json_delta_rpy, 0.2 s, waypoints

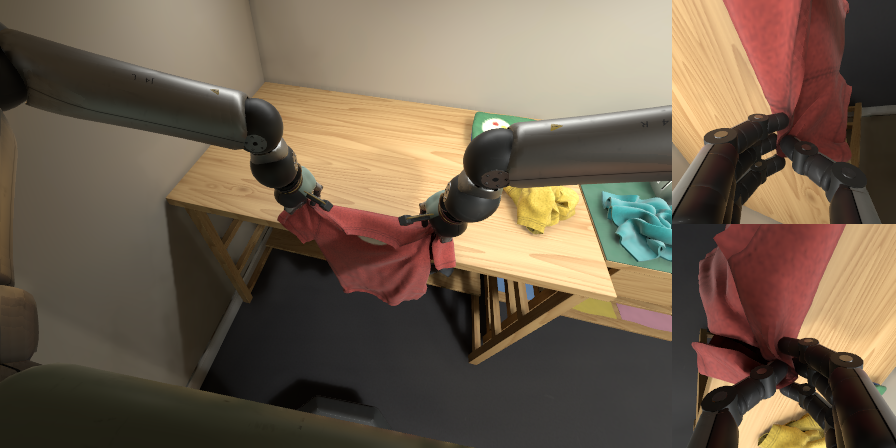R 571 -142 79, 49 -3 -87, 81 38 44, 0, tips 0 -6 143, 23 4 145, 0 12 148, -23 1 144. L 591 173 79, 49 -1 -87, -77 47 -44, 0, tips 0 6 143, 23 -5 145, 0 -11 147, -23 -4 145. Base. Head 10 52. Camera 130 13 600, 60 11 -79, 17 -99 0

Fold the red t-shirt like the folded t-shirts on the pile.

{"right": {"position": {"x": 33.2, "y": -0.4, "z": -3.5}, "rotation": {"roll": -0.3, "pitch": -4.1, "yaw": 0.0}, "thumb": {"thumb_x": 0.0, "thumb_y": 7.5, "thumb_z": -3.6}, "index": {"index_x": 0.0, "index_y": -0.5, "index_z": 0.1}, "middle": {"middle_x": 0.0, "middle_y": -11.2, "middle_z": -4.2}, "ring": {"ring_x": 0.0, "ring_y": -0.2, "ring_z": -0.1}}, "left": {"position": {"x": 33.2, "y": -0.9, "z": -3.2}, "rotation": {"roll": -0.3, "pitch": -4.1, "yaw": 0.0}, "thumb": {"thumb_x": 0.0, "thumb_y": -5.1, "thumb_z": -2.1}, "index": {"index_x": 0.0, "index_y": 0.3, "index_z": -0.3}, "middle": {"middle_x": 0.0, "middle_y": 7.4, "middle_z": -2.5}, "ring": {"ring_x": 0.0, "ring_y": -0.3, "ring_z": 0.0}}, "base": {"forward": -0.1, "left": 0.0, "turn_left": 0.0}}
